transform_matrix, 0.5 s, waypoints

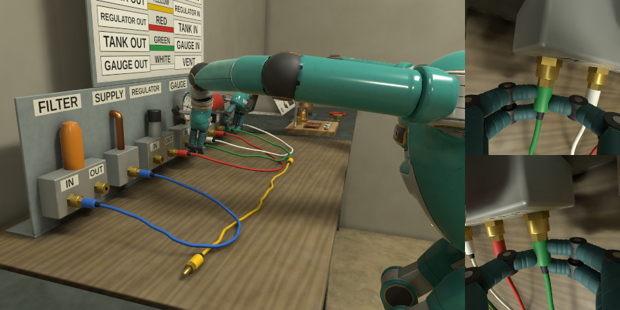R 706 -191 54, 20 51 -84, -10 -84 -53, 8, tips 0 -13 129, 12 12 131, -12 11 131. L 706 50 52, 21 -38 -90, 12 -90 41, 8, tips 0 14 129, 12 -12 130, -12 -12 129. Base. Camera 263 1052 325, 31 -91 -26, -95 -33 1
right matrix: 0.974 -0.103 0.203 0.706 -0.195 -0.839 0.508 -0.191 0.118 -0.535 -0.837 0.054; gripper: 0.008; thumb: 0.000 -0.013 0.129; index: 0.012 0.012 0.131; middle: -0.012 0.011 0.131
left matrix: 0.970 0.115 0.213 0.706 0.192 -0.904 -0.382 0.050 0.149 0.412 -0.899 0.052; gripper: 0.008; thumb: 0.000 0.014 0.129; index: 0.012 -0.012 0.130; middle: -0.012 -0.012 0.129
base: 0.000 0.000 0.000

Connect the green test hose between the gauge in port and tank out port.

right matrix: 0.974 -0.104 0.203 0.702 -0.196 -0.839 0.508 -0.194 0.117 -0.535 -0.837 0.059; gripper: 0.034; thumb: 0.000 -0.025 0.129; index: 0.012 0.024 0.130; middle: -0.012 0.023 0.130
left matrix: 0.970 0.117 0.212 0.703 0.192 -0.904 -0.382 0.053 0.147 0.411 -0.900 0.056; gripper: 0.034; thumb: 0.000 0.026 0.130; index: 0.012 -0.024 0.130; middle: -0.012 -0.024 0.131
